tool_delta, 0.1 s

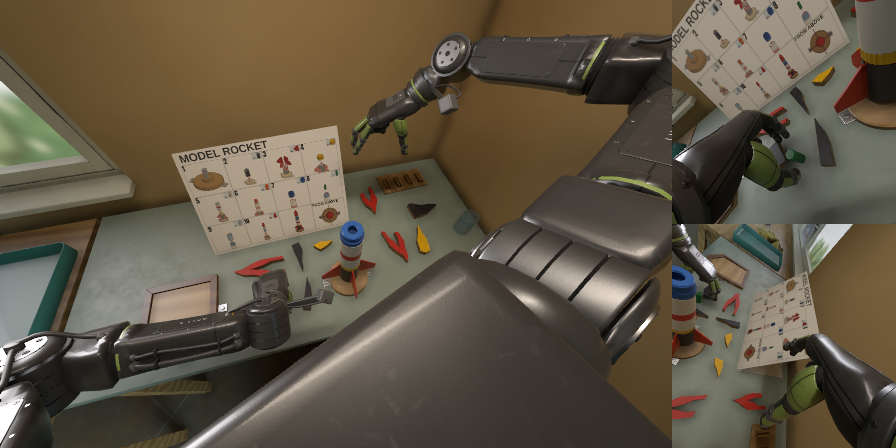R 107 401 484, 0 100 0, -100 0 8, 96, tips 15 -12 123, 24 106 124, 6 106 125, -10 40 66, -22 39 60. L -128 618 192, 1 100 0, 33 0 -95, 50, tips 15 -14 125, 24 -79 126, 6 -79 126, -10 -40 66, -21 -39 60. Base. Camera 674, 0 83 55, 100 0 0

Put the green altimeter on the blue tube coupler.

Rt500500500i500500500m500500500r500500500l500500500 L500501513500500500492t500496500i500505500m500505500r500500500l500500500 B500500500
